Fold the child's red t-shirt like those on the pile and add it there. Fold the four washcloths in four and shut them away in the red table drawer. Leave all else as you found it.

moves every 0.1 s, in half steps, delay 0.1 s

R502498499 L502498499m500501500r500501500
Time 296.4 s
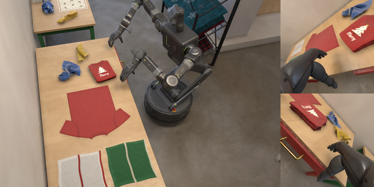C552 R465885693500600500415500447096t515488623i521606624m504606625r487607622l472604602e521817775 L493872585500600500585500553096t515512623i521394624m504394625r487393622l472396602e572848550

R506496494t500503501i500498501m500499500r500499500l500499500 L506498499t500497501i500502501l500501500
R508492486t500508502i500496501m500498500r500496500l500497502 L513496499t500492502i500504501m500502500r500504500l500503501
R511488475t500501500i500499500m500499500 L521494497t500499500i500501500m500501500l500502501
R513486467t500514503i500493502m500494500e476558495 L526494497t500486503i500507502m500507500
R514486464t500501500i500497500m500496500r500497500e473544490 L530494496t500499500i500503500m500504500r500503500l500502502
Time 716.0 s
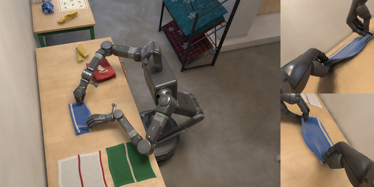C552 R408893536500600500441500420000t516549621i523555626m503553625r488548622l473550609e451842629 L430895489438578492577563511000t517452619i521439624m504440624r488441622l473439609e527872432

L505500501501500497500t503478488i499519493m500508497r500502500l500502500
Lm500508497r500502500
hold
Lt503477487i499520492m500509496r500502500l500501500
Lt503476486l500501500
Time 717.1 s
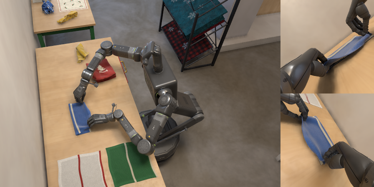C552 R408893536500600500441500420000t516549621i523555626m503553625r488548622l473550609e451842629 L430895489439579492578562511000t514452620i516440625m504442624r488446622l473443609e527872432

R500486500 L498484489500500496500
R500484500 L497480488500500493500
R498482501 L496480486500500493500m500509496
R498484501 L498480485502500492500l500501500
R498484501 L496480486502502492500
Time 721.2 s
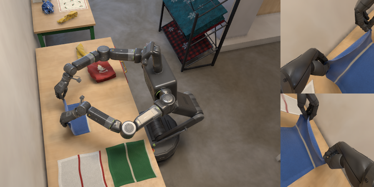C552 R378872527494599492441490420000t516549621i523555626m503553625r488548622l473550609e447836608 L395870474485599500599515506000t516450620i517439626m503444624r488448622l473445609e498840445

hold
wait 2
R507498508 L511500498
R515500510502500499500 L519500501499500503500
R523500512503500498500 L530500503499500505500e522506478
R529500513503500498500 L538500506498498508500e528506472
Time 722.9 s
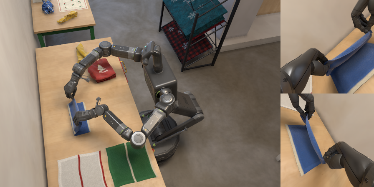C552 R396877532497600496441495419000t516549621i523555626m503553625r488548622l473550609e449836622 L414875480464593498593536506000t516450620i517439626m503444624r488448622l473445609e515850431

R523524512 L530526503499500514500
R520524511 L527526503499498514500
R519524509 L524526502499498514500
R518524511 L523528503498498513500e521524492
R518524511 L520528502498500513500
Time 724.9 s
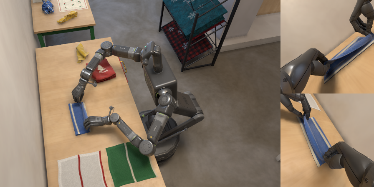C552 R405892535498600496441496419000t516549621i523555626m503553625r488548622l473550609e451843629 L425892483438579497579562505000t516450620i517439626m503444624r488448622l473445609e529869429

R495492503503500501500 L495492496499498498500
R491484501e497486490 L490482494499498494500
R483474498503500498500e495480487 L482470492500498488500
R480468498 L476464491501500486500
R476466495 L471462489502500483500e465454500
R474464495503500501500 L468460489500500484500e464450502
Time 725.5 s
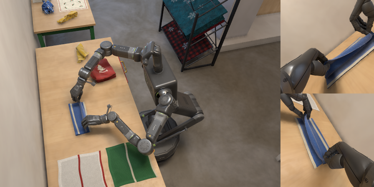C552 R402888534499600498441498419000t516549621i523555626m503553625r488548622l473550609e450840626 L421888483444583497582556505000t516450620i517439626m503444624r488448622l473445609e525864429

R474468495504500500500 L471460489500498484500
R472468496 L470462488502498483500
R471468494 L468464489501500481500
R471468494498502501500 L464464486501500481500
R471470494497502502500 L464464486500500479500
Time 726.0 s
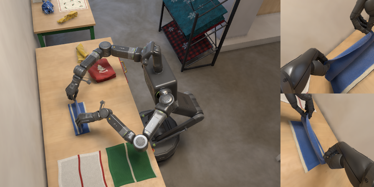C552 R395880532499600499441499419000t516549621i523555626m503553625r488548622l473550609e448836619 L413879480458591498590542506000t516450620i517439626m503444624r488448622l473445609e515851431

R469472495497500502500 L464464486500498479500
R469474495498500504500 L462468487500498479500
R466478494496500505500 L461472485501498481500
R465482492496500505500 L460478484502500483500
R463488492496500505500 L460484484503500485500
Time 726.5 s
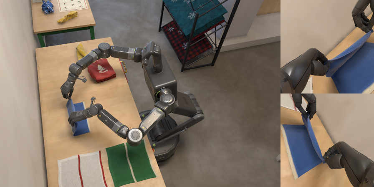C552 R388874530498600497441496420000t516549621i523555626m503553625r488548622l473550609e448835615 L405872478472596498596528506000t516450620i517439626m503444624r488448622l473445609e507844436

R460492491496500505500 L458490483501500486500
R460496491496500505500 L456492484499498487500e460476542
R464496493496500505500 L463494484498498489500
R472496496 L472496488499500491500
R486498499 L486498492500500496500
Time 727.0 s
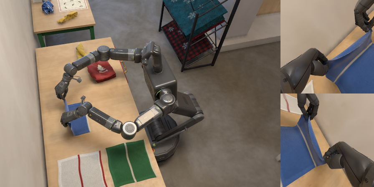C552 R378873527495600493441491420000t516549621i523555626m503553625r488548622l473550609e447836607 L395870475484599499599516506000t516450620i517439626m503444624r488448622l473445609e499839444

hold
L502498496
hold
hold
hold
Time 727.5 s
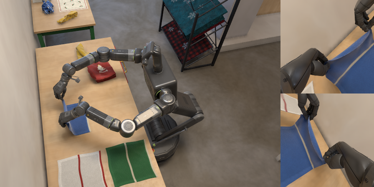C552 R376872526494599492441490420000t516549621i523555626m503553625r488548622l473550609e447836605 L393870474486599500599514506000t516450620i517439626m503444624r488448622l473445609e497838446

hold
R507502505 L510502497498498501500
R513506506 L516506500498498504500
R521510508502500499500 L525512504499500505500
R526512513503500498500 L529514506500500507500
R530516512505500497500e501498522 L534516506501500509500
R530516512505500497500 L534518506499498510500
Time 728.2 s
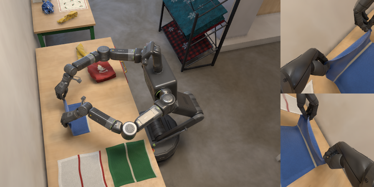C552 R380874528495600493441491420000t516549621i523555626m503553625r488548622l473550609e447836610 L397872475481598499598519506000t516450620i517439626m503444624r488448622l473445609e501841441

R528516512505500497500 L531518505499498510500
R528516512 L531518505499500510500
R529518513 L532520507499500510500
R529520513502500499500 L532520507498500513500
R526520513 L531522505499498514500
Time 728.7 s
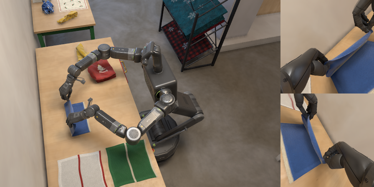C552 R387879530496600496441494419000t516549621i523555626m503553625r488548622l473550609e448837616 L404877477473596499596527506000t516450620i517439626m503444624r488448622l473445609e508847436

R527522510502500499500 L531522505499498514500e528522481
R525520511502502499500 L529524506499500514500
R526520513 L529524506499500514500
R526520513502500499500 L529524506499500514500
R525522511 L528522504499498514500
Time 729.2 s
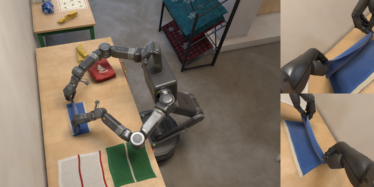C552 R393884532497600496441495420000t516549621i523555626m503553625r488548622l473550609e449839621 L410882479461592498592539506000t516450620i517439626m503444624r488448622l473445609e515853432

R524520509502500499500 L528524504498498513500
R522520510 L526524505498500513500
R523518512 L525522504498500513500
R523518512 L525520504498500513500
R522516510 L525520504498498513500
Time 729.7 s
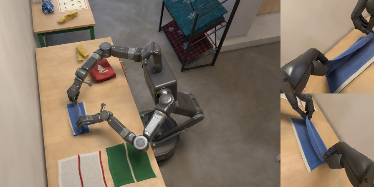C552 R399888533498600497441496420000t516549621i523555626m503553625r488548622l473550609e450841625 L416888481452587497587548505000t516450620i517439626m503444624r488448622l473445609e521860430

R519516509 L524520505500498512500
R519516509 L524520505500500512500
R519516509 L523518503500500512500e521520497
R517514509 L521516504499500510500
R512510509 L515512503498498508500
